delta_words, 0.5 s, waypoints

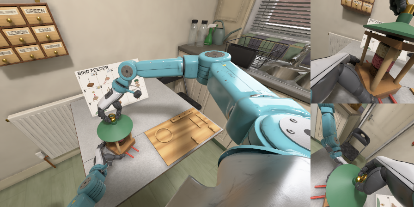R -181 402 375, 1 100 1, -93 2 -37, 19, tips 14 31 123, 22 65 125, 4 65 125. L -208 592 340, 45 54 70, 84 1 -55, 96, tips 15 15 120, 22 -108 123, 5 -106 126. Base. Head -45 41. Camera 1368, 0 65 76, 100 0 0

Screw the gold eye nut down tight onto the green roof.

R down 1 away 2 tipnear 1 ccw 42 close 3t501503500i499498500m501498500 L down 1 tipright 1 close 4t499495501i497510503m500508501 B500500500 E501500
